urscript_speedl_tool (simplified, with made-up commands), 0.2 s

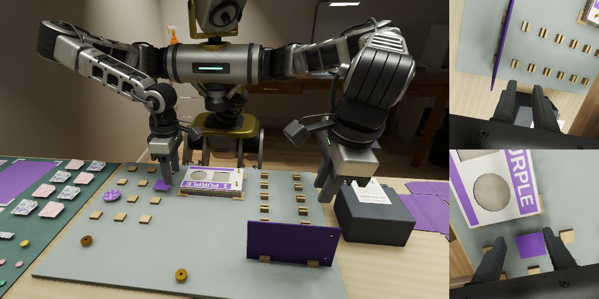R -150 392 564, 1 100 0, -13 0 -99, 52. L 165 283 352, -7 97 21, 6 -21 98, 22. Base. Camera 445, -1 49 87, 100 2 0

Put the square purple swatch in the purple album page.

right: speedl(in_tool([-0.105, 0.016, 0.046, 0.00, 0.00, 0.00]), a=5)
right: rq_move(135)
left: speedl(in_tool([0.005, -0.139, 0.058, 0.56, -0.23, 0.23]), a=5)
left: rq_move(203)
set_base([0.000, 0.000, 0.00])
